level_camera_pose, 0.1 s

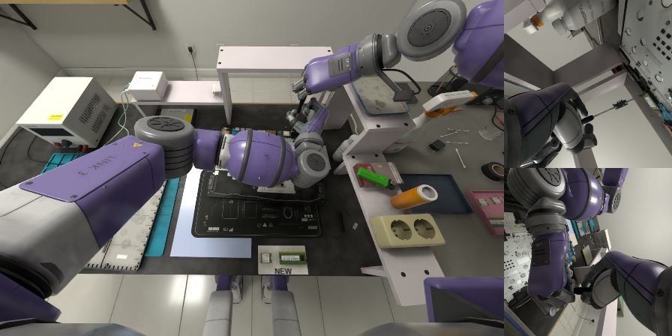R 142 299 374, -11 81 58, -98 1 -20, 7, tips 14 37 123, 23 59 125, 5 58 125, -10 43 56. L 134 360 386, -43 11 89, -89 9 -44, 8, tips 17 -30 107, 18 -64 108, 7 -44 74, -10 -41 66. Base. Head 0 63. Camera 501, 0 89 46, 100 0 0
R536575343489581558402501480007t500500500i500500500m500500500r500500500 L534590346457511589411509456008t500500500i500500500m500500500r500500500 B500500500 E500500

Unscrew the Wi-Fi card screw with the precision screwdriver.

R536576344474581552412501453000t500518493i499490497m500492496r500499500 L534590347457511589411509456008t500499500 E500499
